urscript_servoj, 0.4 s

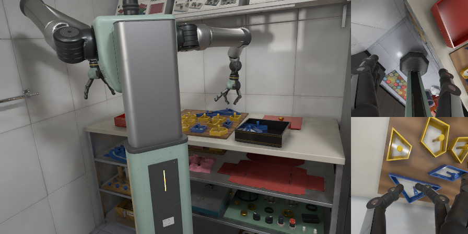R joints 83 84 -103 65 -70 14 11, 389 -688 108, 5 11 -99, 48 87 12, 24, tips 0 -22 145, 23 102 129, 0 20 146, -23 103 129. L joints 125 25 -126 116 -59 20 -93, 470 120 261, 0 0 -100, 0 -100 0, 126, tips 0 76 145, 23 -74 147, 0 -74 147, -23 -74 147. Torso joints 784. Base. Camera -995 264 495, 89 -36 -27, -39 -92 -7
servoj([1.4425, 1.4650, -1.7902, 1.1326, -1.2294, 0.2472, 0.1926]) # right
rq_move(206) # right
set_thumb([0.000, -0.022, 0.145]) # right
set_index([0.023, 0.102, 0.129]) # right
set_middle([0.000, 0.020, 0.146]) # right
set_ring([-0.023, 0.103, 0.129]) # right
servoj([2.1873, 0.4286, -2.1916, 2.0260, -1.0301, 0.3569, -1.6218]) # left
rq_move(0) # left
set_thumb([0.000, 0.076, 0.145]) # left
set_index([0.023, -0.074, 0.147]) # left
set_middle([0.000, -0.074, 0.147]) # left
set_ring([-0.023, -0.074, 0.147]) # left
set_torso([0.784])
set_base([0.000, 0.000, 0.0000])

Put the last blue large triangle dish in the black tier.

servoj([1.4345, 1.1938, -1.9166, 0.7659, -1.1873, 0.4148, 0.0413]) # right
set_thumb([0.000, -0.023, 0.145]) # right
set_ring([-0.023, 0.102, 0.130]) # right
servoj([2.1907, 0.4301, -2.1894, 2.0310, -1.0312, 0.3577, -1.6182]) # left
